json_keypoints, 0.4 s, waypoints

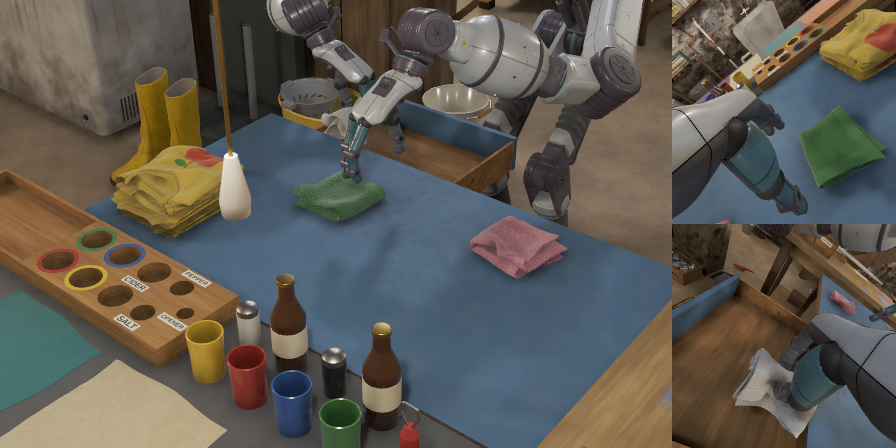R 732 -81 831, 0 2 -100, 2 100 2, 14, tips 22 43 152, 30 76 154, 6 77 154. L 985 178 917, 0 1 -100, -100 8 0, 110, tips 21 7 153, 30 -123 155, 6 -123 154. Base. Camera 2213 1158 1805, -63 -55 -55, -65 76 -3
{"right": {"points": [731.7, -83.4, 950.5, 731.2, -97.9, 830.2, 731.8, -64.3, 830.8], "thumb": [21.9, 42.6, 152.1], "index": [30.0, 75.9, 154.0], "middle": [5.9, 77.4, 153.8]}, "left": {"points": [984.9, 176.7, 1037.3, 919.8, 182.8, 917.5, 1049.6, 172.2, 917.2], "thumb": [21.1, 7.5, 153.0], "index": [30.0, -123.2, 154.7], "middle": [5.9, -123.3, 154.4]}, "base": [0.0, 0.0, 0.000]}

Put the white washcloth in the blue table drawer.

{"right": {"points": [737.3, -100.0, 903.0, 736.8, -108.1, 782.8, 737.2, -87.4, 783.2], "thumb": [24.6, 65.4, 143.9], "index": [29.2, 60.6, 148.7], "middle": [6.6, 69.4, 150.8]}, "left": {"points": [984.8, 176.7, 1037.3, 919.7, 182.8, 917.4, 1049.6, 172.2, 917.2], "thumb": [21.8, 6.9, 153.7], "index": [29.9, -122.4, 154.7], "middle": [5.9, -123.0, 154.3]}, "base": [0.1, 0.0, 0.000]}
